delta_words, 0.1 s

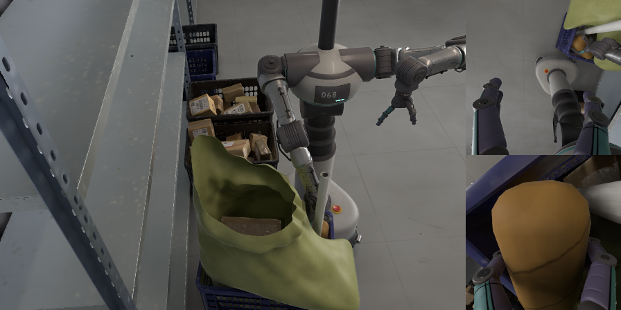R 206 1213 863, 0 100 0, -53 0 -85, 70, tips 0 -40 97, 8 42 97, -8 42 97. L 426 783 911, 0 100 0, -100 0 -5, 83, tips 0 50 96, 8 -49 97, -8 -49 97. Camera 1718, -4 70 71, 100 6 0

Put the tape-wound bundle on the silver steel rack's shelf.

R right 1 up 34 away 1 close 15t500543490i500461495m500461495 L right 0
